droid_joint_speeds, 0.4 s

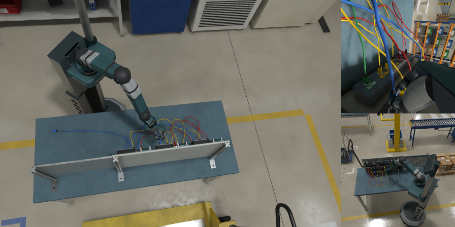R joints 7 60 98 -31 -73, 701 -108 1080, 45 -64 -63, 71 68 -18, 0, tips 15 37 124, 16 59 125, 7 45 63. Torso joints 936. Base. Camera 848 -584 2802, -10 37 -92, 85 51 11

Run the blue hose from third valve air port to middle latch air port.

[0.03, 0.02, -0.10, 0.13, -0.03, 1.00, 0.000, 0.000, 0.000, 0.000, 0.000, 0.000, 0.000, 0.000, 0.000, 0.000, 0.000, 0.000, 0.000]
